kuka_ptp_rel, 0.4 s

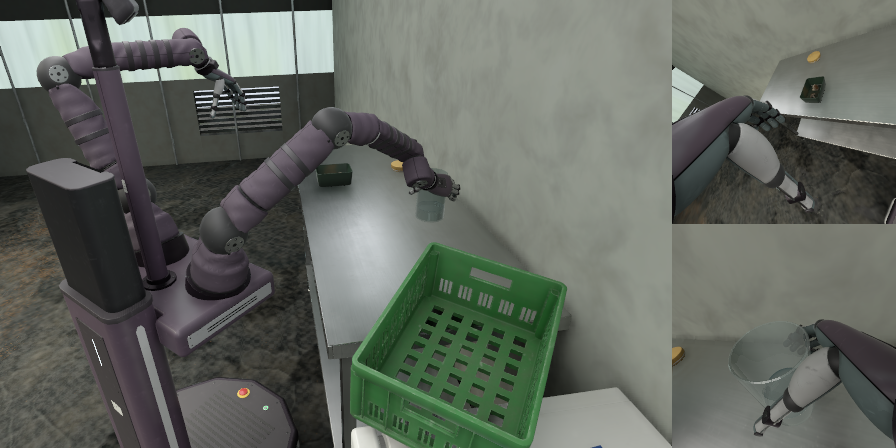R joints 16 38 -1 77 33 6 5, 793 -390 1000, 53 52 -67, 70 -72 0, 114, tips 15 -24 137, 21 109 141, 4 109 141, -13 110 136, -28 111 118. L joints -6 -15 16 113 -31 56 28, 466 225 1269, 0 0 -100, -100 0 0, 114, tips 15 24 137, 21 -109 141, 4 -109 141, -13 -110 136, -28 -111 118. Torso joints 538. Camera -520 -981 1600, 71 54 -46, 60 -80 -3

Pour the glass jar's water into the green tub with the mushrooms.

R: GRIP(102.7)
R: SET_thumb({thumb_x 0.2, thumb_y 9.9, thumb_z 2.1})
R: SET_index({index_x -0.1, index_y -9.1, index_z 0.0})
R: SET_middle({middle_x 0.0, middle_y -8.9, middle_z -0.1})
R: SET_ring({ring_x 0.1, ring_y -9.0, ring_z -0.1})
R: SET_little({little_x 0.1, little_y -10.4, little_z 2.7})
